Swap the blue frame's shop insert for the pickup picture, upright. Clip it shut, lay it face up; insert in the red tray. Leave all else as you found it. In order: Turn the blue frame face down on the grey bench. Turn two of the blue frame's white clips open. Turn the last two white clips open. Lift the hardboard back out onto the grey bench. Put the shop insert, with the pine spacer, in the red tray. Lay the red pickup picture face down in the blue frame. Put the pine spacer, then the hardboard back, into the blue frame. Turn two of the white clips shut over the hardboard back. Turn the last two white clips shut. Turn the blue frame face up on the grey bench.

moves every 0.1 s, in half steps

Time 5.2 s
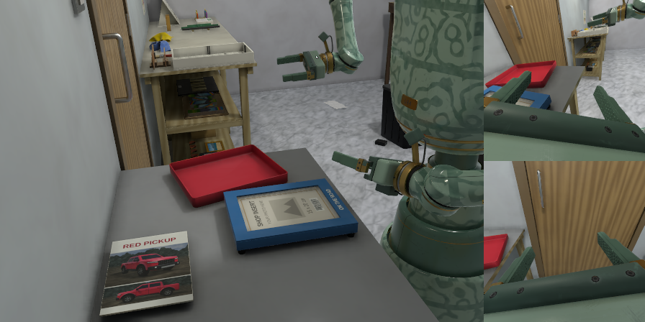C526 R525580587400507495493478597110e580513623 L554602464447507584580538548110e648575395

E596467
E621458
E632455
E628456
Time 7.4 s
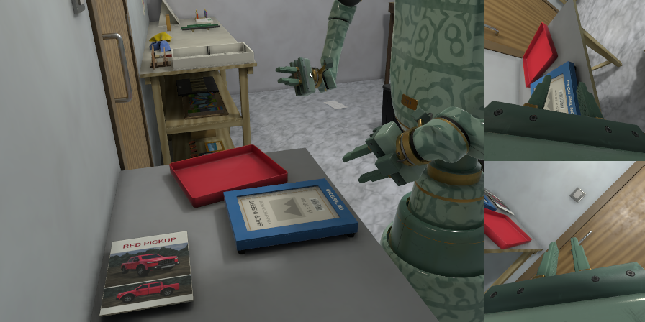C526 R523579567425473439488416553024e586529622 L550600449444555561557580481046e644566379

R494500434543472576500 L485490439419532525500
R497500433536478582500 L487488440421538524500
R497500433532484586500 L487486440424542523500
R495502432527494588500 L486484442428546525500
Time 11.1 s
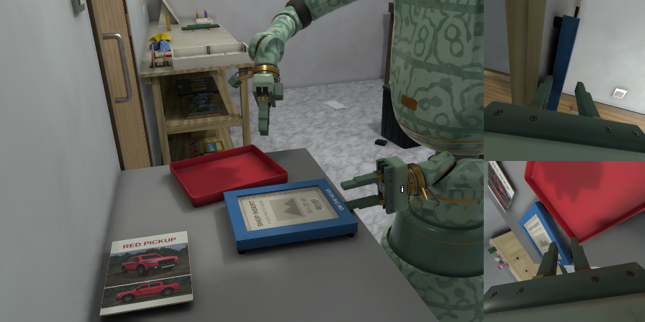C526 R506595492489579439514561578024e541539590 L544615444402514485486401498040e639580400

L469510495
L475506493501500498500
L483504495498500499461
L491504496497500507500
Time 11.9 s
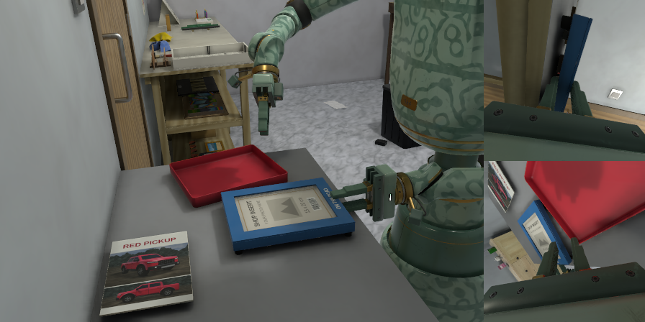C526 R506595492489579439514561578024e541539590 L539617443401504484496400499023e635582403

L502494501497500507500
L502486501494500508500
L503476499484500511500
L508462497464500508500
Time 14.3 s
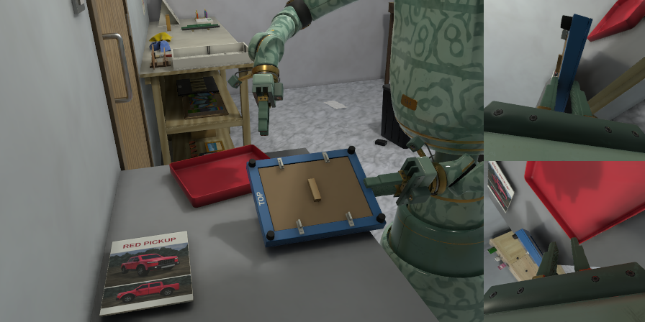C526 R506595492489579439514561578024e541539590 L554609441401499484492591541023e635577391

L512548518432498496500
L509544510448498494500
L507536505467500494500
L504522502486500498500
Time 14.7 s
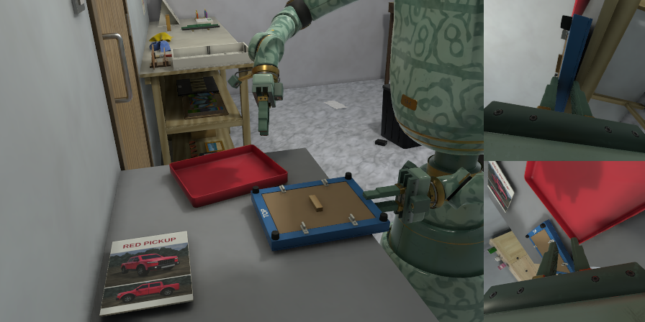C526 R506595492489579439514561578024e541539590 L556620444401500484500600502023e634579397

L500508500497500503500
L500502500
hold
hold
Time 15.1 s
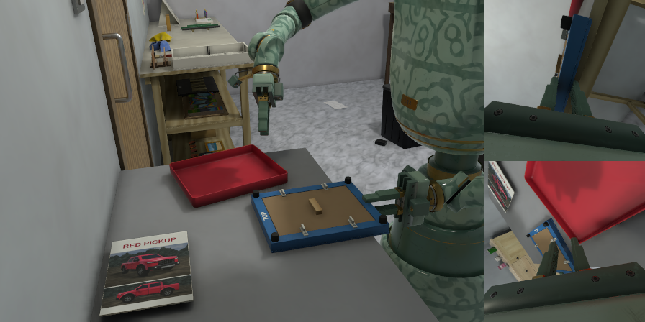C526 R506595492489579439514561578024e541539590 L556621444401500484500600500023e633580398

L503502499498500499519
hold
hold
hold
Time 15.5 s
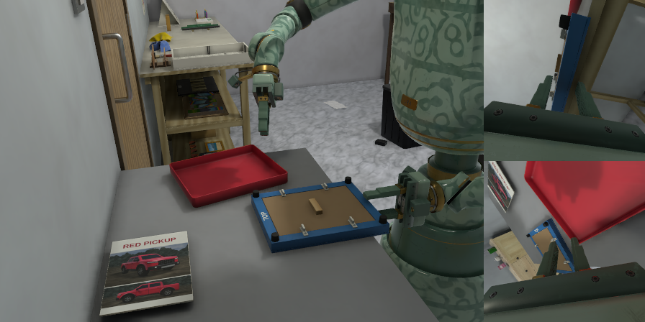C526 R506595492489579439514561578024e541539590 L556621444401500484500600500042e634580398

hold
hold
L505498502502504501500
L516498507500514500500e493490475
L524486510499530493500
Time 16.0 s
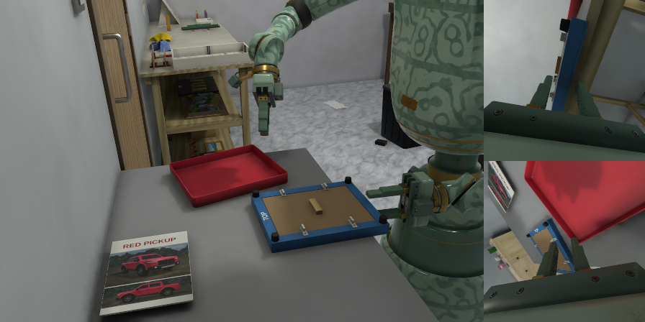C526 R506595492489579439514562578024e541540590 L558621445401500489500600500042e633579396

L527462512499544482500
L521440507507542468497
L503424497518530453500
L489430491534512447492
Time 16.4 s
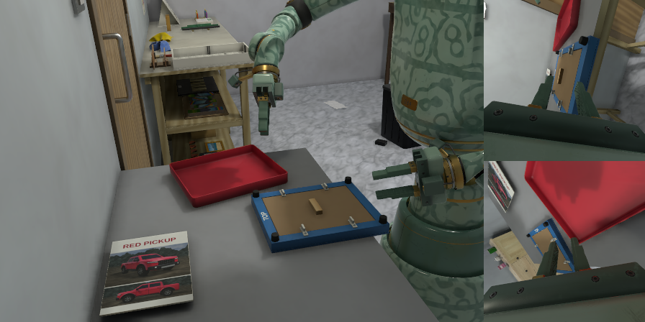C526 R506595492489579439514562578024e541540590 L561608445405527518529596506031e631564374

L483460488556488446500
L480486485568470449494
L481500483570462450500e491482485
L480504480569456452500
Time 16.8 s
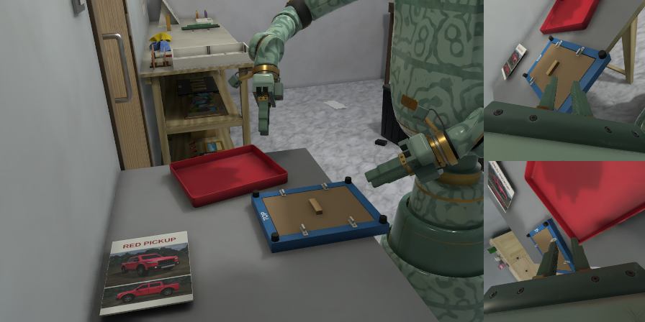C526 R506595492489579439514562578024e541540590 L557605442417553519553563557025e629557367

L480504480567448453500
L482504481561442455500
L484504482557438455500
L484504482555436454497
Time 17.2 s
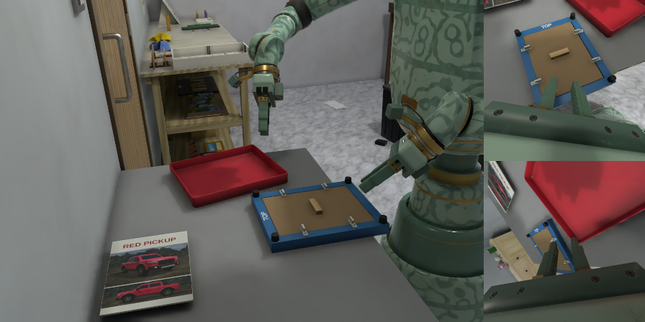C526 R506595492489579439514561578024e541539590 L553606438432571514531511594025e628557368

L484504482552434455500
R502502495503504497500 L485504480547430457500
R504506486506512492500 L485504480540424459500
R509512469512526483500 L485502480536420459500
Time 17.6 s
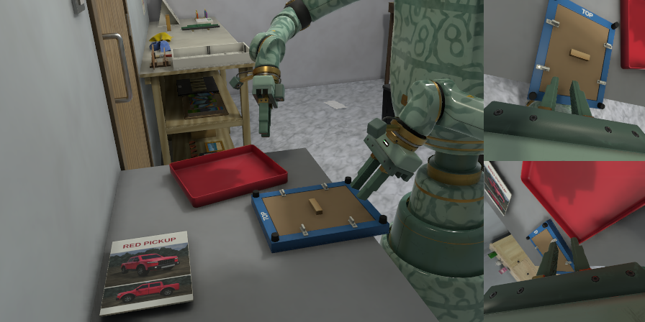C526 R506596490489581443522558578024e540540588 L549607433451586509475476594022e623562372

R515520452522542475500 L487502481536420459500e461526529
R519526436530556467500 L487502481530418461500e457520527
R521528426531564464500 L485502480523414462500
R523528423534570467500 L484500482517412466500
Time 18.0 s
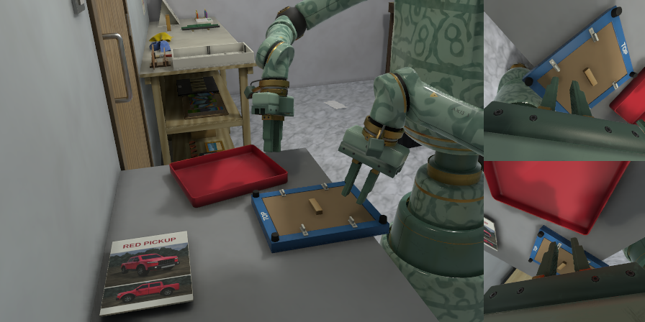C526 R510602476491593465565532569024e532544568 L545607429473596504419475554022e614567378

R525530424535572470500 L486498483510410467500
R526526426535570476500 L487498481507412468500
R525524432535566480500e499482359 L488500484507418470500
R521518443528556486500e506478382 L492506488504436476500
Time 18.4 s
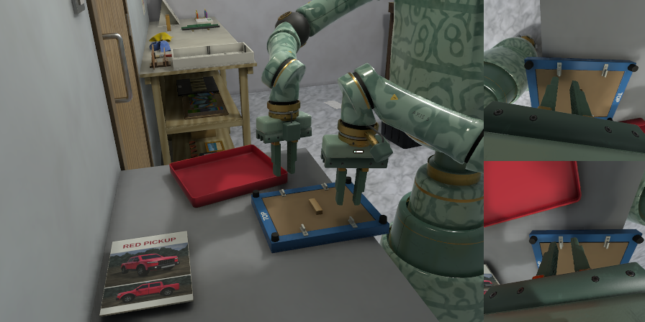C526 R515608462497600491593506536024e530543537 L543607426493600500400493501022e603567383

R514510463518538493500 L496516494502462486500
R511506481511520496500 L498516499501482494500
hold
hold
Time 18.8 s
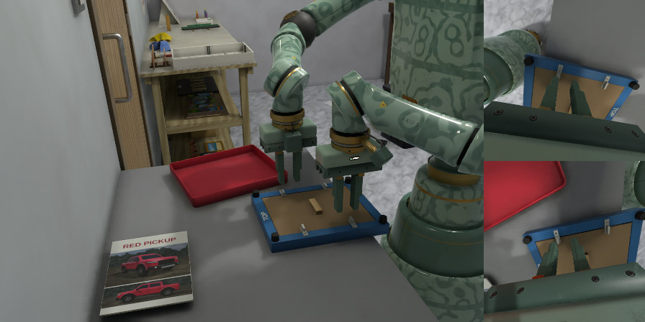C526 R517610456500600501598500518024e532542525 L542610425500600500402500482022e600567384

hold
hold
R496506498 L504508500
R490516498500502500500 L509516500
R486530496 L515528500
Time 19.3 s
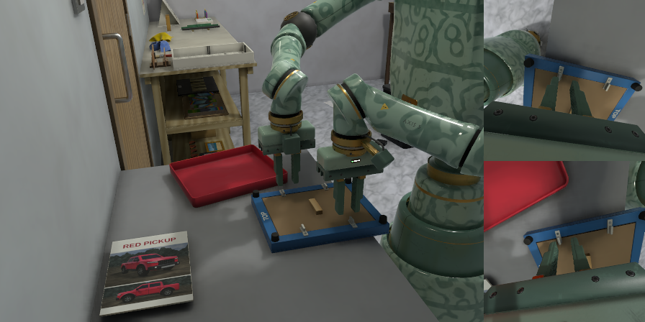C526 R516611456500600500598500518024e532543524 L542611425500600500402500482022e601568384

R485536495 L518534499500502500500
R489528500 L512528499
R496516500499500502476 L504516500500500500478
R500506500
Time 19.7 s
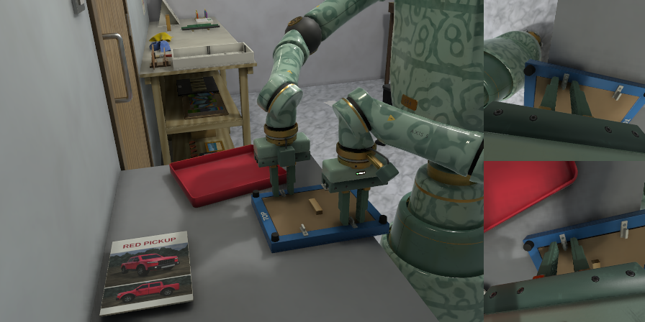C526 R513618456500600500598500517009e535545522 L545617425500600500401500483010e605570385

L500502500
hold
R500500500498498499500 L500502500500498500500
R502500501498482499500 L498502499500482500500
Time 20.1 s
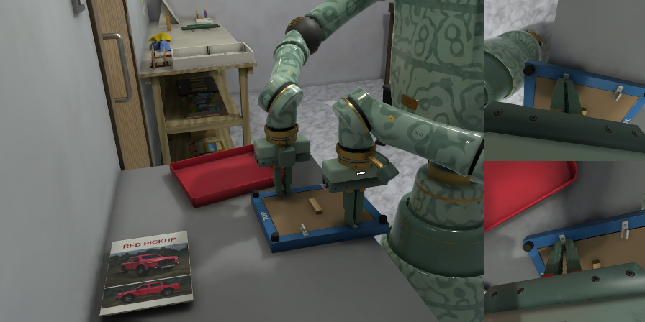C526 R513618456500600500598500518008e535545522 L545617425500600500402500482003e605570385

R505500502500458500500 L496502498500458500500e503508508
R507500503500426500500 L493502497500426500500
R510500507500400500500 L492502494500400500500
R509500508500388500500 L491502492499388502500e503508512
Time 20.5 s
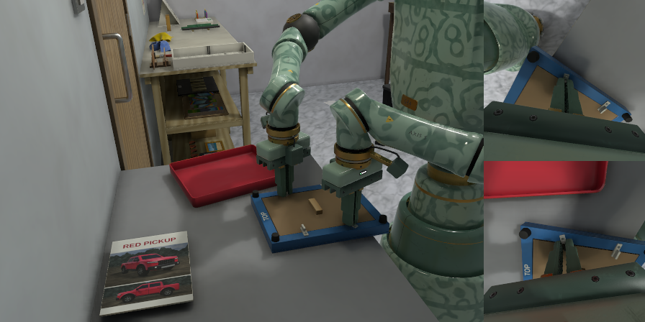C526 R514618456500600500584500555008e533543523 L544617424500600500416500446003e605571386

R509500510500386500500 L491502490499384502500e505510513
R506500511500386500500 L495502487500382500500e507508510
R503500512500390500500 L497502488500388500500e508508508
R502500510500414500500 L499502488499412502500
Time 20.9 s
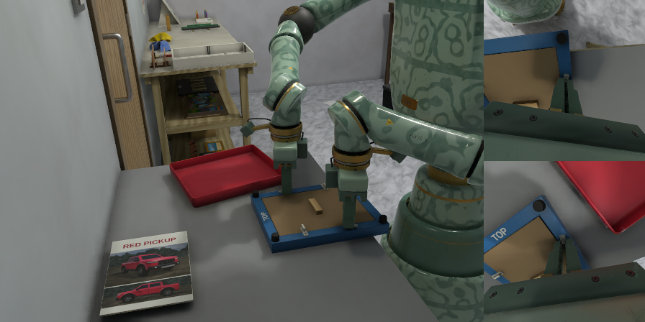C526 R516618458500600500505500600008e531539524 L542617422500600500494500400003e606572388

R501500507500442500512 L499502493499440502517
R500500504500470500500 L500502496500468500500
L500502500500488500500
R500498500500498500500
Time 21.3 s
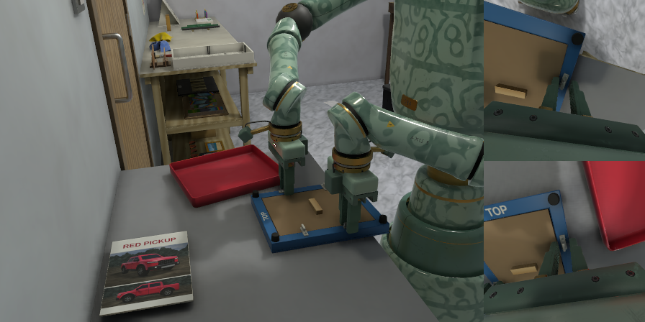C526 R516618459500600500478500598020e530537525 L542618421500600500522500402020e606573388

hold
R500494500 L502492501
R502486501500504500500 L500486500500504500500
R511478500500524500500 L489478500500526500500
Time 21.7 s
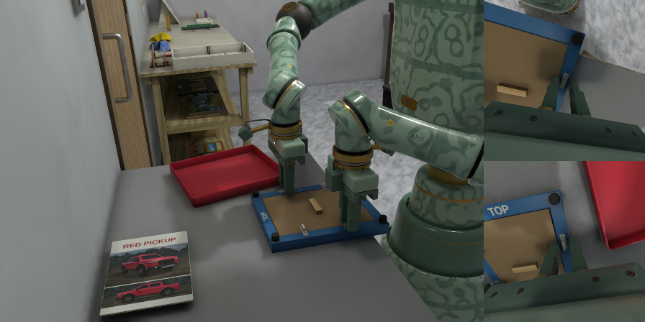C526 R516616459500600500479500598020e529536525 L542616421500600500521500402020e606572388

R522474501500548500500 L476474500500552500500
R537482501500578500500 L463484499500580500500e466492509
R548494501500602500500 L454494500500600500500e462496516
R554500502502612501500 L450498500500608500500e460494517
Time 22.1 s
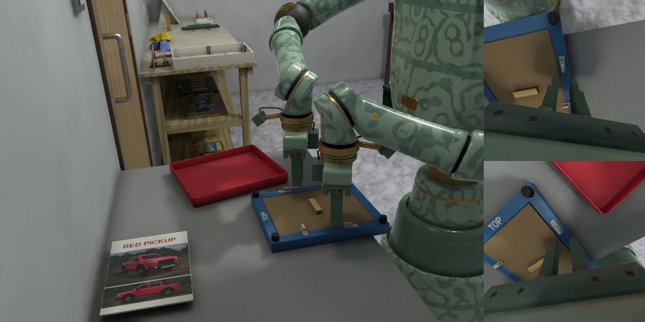C526 R523613459500600500532500595020e529538528 L535613421500600500466500406020e599570389

R554500502503614499500 L450498500500610500500e460492517
R552498501501614498500e512530507 L450498500500610500500e460490517
R550502500500608500500e513526506 L452502501500606500500e462488516
R539514502500582500500 L463512499499582502500e474494515
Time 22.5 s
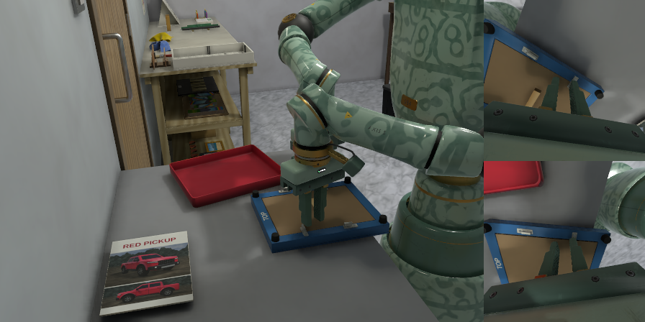C526 R534613460500600500592500540020e532545530 L524613421501600500409501459020e590568393

R524524500500550500500 L477522498501552503500
R513522501501524498500 L489522500502526501500
R504514500501508498480 L497514501499508502480
R500506500500500500500 L502506501499502502500
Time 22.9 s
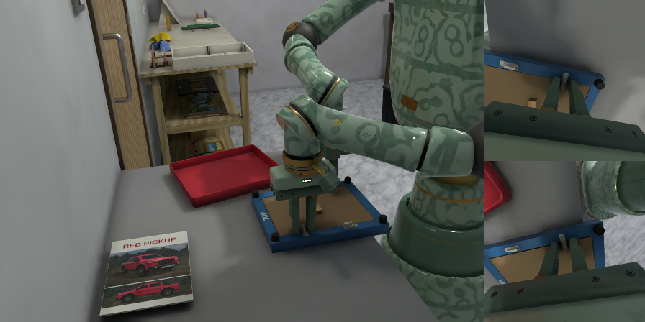C526 R537617460500600500599500517020e534549530 L520617421500600500401500483017e588568395

hold
hold
R502500501500496500500 L503502499500496500500
R502500501500480500500 L501502498500480500500
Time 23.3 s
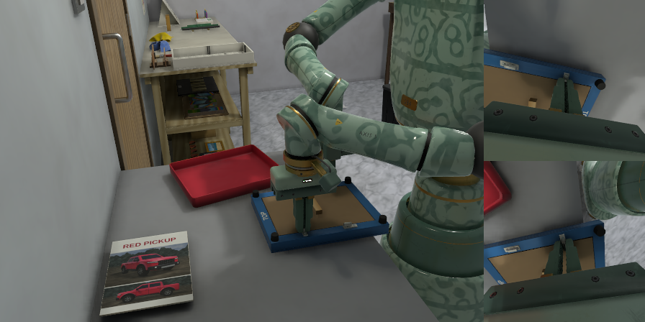C526 R537618460500600500598500518008e534549530 L520617421500600500402500483003e588568395

R505500502500458500500 L496502498500458500500
R509500504500428500500 L493502497500426500500
R511500505500400500500 L492504494500400500500
R509500508500388500500 L492504492500386500500e500510520
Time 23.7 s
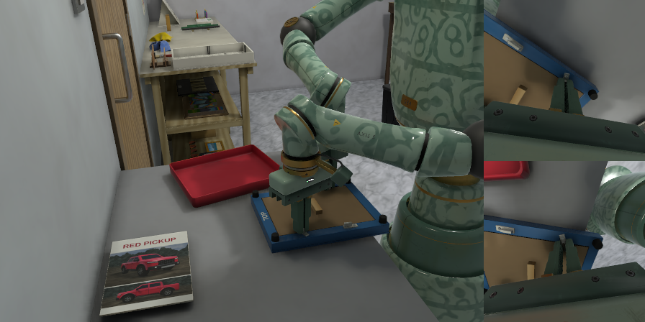C526 R539618460500600500578500563008e532545530 L519617420500600500421500438003e587569396

R509500510500384500500 L493504490500382500500e502512521
R506500511500386500500 L496504489500382500500e503510519
R503500512500390500500 L499504488500388500500e504510515
R500500509500414500500 L501504492500412500500e505508513
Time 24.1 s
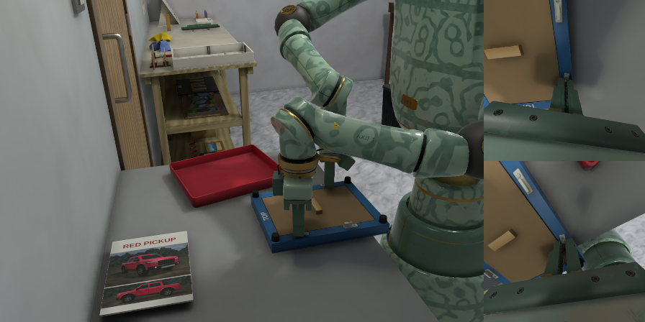C526 R540618463500600500505500600008e529538529 L518617418500600500494500400003e588571400

R499500506500442500500 L502504495500440500500e505508509
R501500503500470500500 L501504498500468500500
hold
hold
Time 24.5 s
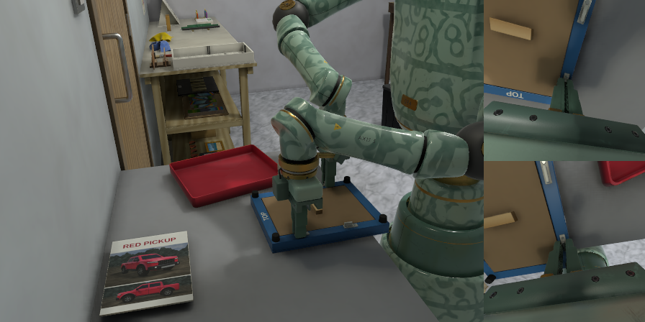C526 R540618464500600500480500598008e528536529 L518617417500600500520500402003e588572401

R503500499500496500512 L500504500500496500517
hold
hold
hold
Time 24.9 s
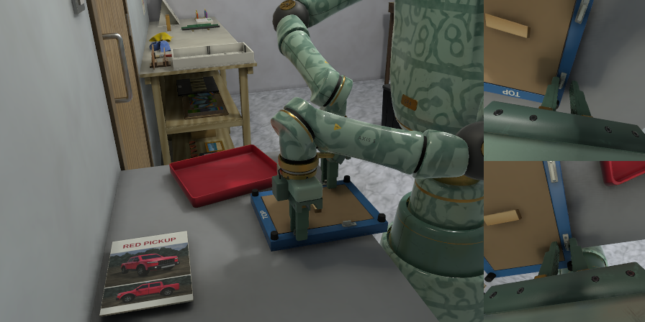C526 R540618464500600500478500598020e528536529 L518617417500600500521500402020e588572401

R500498500 L503502499
R500490500 L503494499
R497478501497496501500 L502484501498502499500
R489464506488476503500 L503468503492516499500
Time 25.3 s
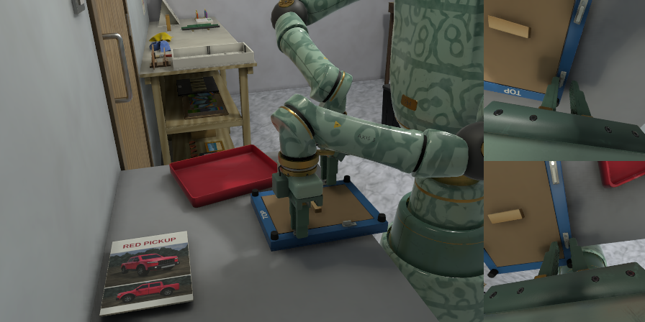C526 R540615464499600498475501597020e527534530 L518615417500600499519499402020e588572401

R476456514476450505500 L508460506486534498500
R466462522462424507500 L513472510474558495500
R460472526452406514500 L516488514464578493528
R457478527449400521500 L516494518462588492500
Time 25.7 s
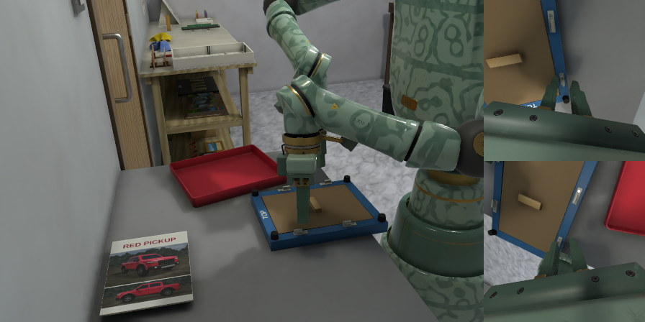C526 R532607468501595469424521562020e524529548 L521610419498597478472478407038e586570401

R457478527449404528500e507484608 L516494518465588491540
R463478525451416533500e512484591 L514494517468582488519
R469480521455428533500e512484567 L511494516473574488500
R475484517463440530500e509486548 L512494518475574487505
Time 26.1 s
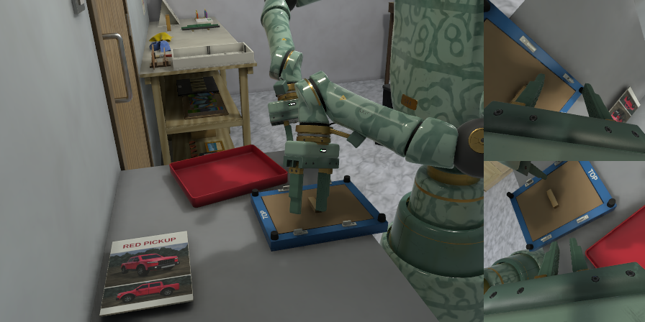C526 R525603474508581441401510501020e526525568 L524609423486591460423465447072e586570399

R479486513472456525500 L513496521475580482500
R485490509480472515500 L514496524474588480500
L515494526471590481500
R500500500497496501500 L514494528473592482500
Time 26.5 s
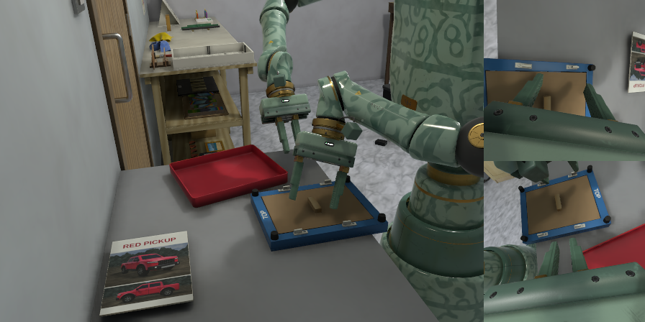C526 R522601475511574434401500483020e527526574 L527608429470585456405472513072e586567395

R503500499 L514496528474592484500
L511496529475592487500
L512494532478594490500
L512494532479594493500
